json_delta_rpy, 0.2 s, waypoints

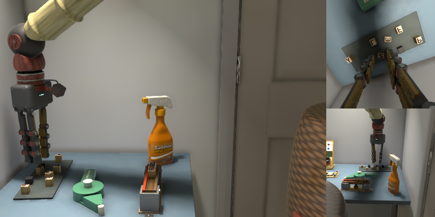R 696 -387 64, -1 1 -100, 52 86 0, 30. Base. Camera 542 492 381, -18 -95 -24, -98 19 -1

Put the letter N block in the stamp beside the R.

{"arm": {"position": {"x": 0.0, "y": 0.2, "z": 0.3}, "rotation": {"roll": -0.1, "pitch": -0.2, "yaw": 0.2}}}
